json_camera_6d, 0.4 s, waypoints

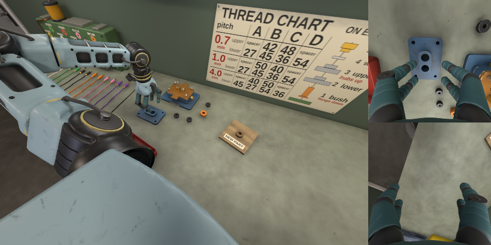R 407 176 172, -1 61 79, -4 -79 61, 112, tips 19 -66 131, 19 66 131, -19 66 131, -19 -66 131. L -152 -86 626, 0 60 80, 47 -70 54, 47, tips 18 31 131, 19 -32 131, -19 -32 131, -19 32 131. Base. Head 47 52. Camera 514, 0 -61 -79
{"right": {"position": [0.407, 0.176, 0.172], "rotation": [-0.999, 0.022, -0.034, -0.038, -0.790, 0.613], "gripper": 0.112, "thumb": [0.019, -0.066, 0.131], "index": [0.019, 0.066, 0.131], "middle": [-0.019, 0.066, 0.131], "ring": [-0.019, -0.066, 0.131]}, "left": {"position": [-0.152, -0.086, 0.626], "rotation": [-0.885, -0.371, 0.281, 0.465, -0.705, 0.536], "gripper": 0.047, "thumb": [0.018, 0.031, 0.131], "index": [0.019, -0.032, 0.131], "middle": [-0.019, -0.032, 0.131], "ring": [-0.019, 0.032, 0.131]}, "base": [0.000, 0.000, 0.000], "head": [0.816, 0.916]}

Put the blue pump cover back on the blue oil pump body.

{"right": {"position": [0.407, 0.176, 0.173], "rotation": [-0.999, 0.022, -0.035, -0.038, -0.790, 0.612], "gripper": 0.112, "thumb": [0.019, -0.066, 0.131], "index": [0.019, 0.066, 0.131], "middle": [-0.019, 0.066, 0.131], "ring": [-0.019, -0.066, 0.131]}, "left": {"position": [-0.161, -0.076, 0.625], "rotation": [-0.878, -0.380, 0.290, 0.478, -0.696, 0.536], "gripper": 0.042, "thumb": [0.018, 0.030, 0.131], "index": [0.019, -0.029, 0.131], "middle": [-0.019, -0.030, 0.131], "ring": [-0.019, 0.029, 0.131]}, "base": [0.000, 0.000, 0.000], "head": [0.816, 0.916]}
